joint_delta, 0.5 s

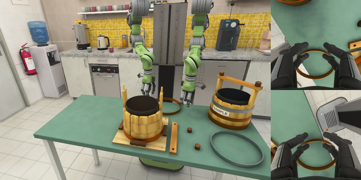R joints -28 -66 69 80 31 -97 -101, 247 -104 870, 1 3 -100, -93 37 0, 40, tips 19 -28 146, 18 28 147, -18 28 147, -18 -28 147. L joints -8 -50 73 64 148 106 -46, 348 155 882, -1 -2 -100, 94 -35 0, 40, tips 18 28 147, 18 -28 147, -18 -28 147, -18 28 147. Torso joints 847. Base. Camera 1226 66 1370, -87 -24 -43, -25 97 -4

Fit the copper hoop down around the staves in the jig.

R499533465471481544470499t500501500i500500500m500500500r500500500 L492530442480535436532501t500500500i500500500m500500500r500500500 B500500500
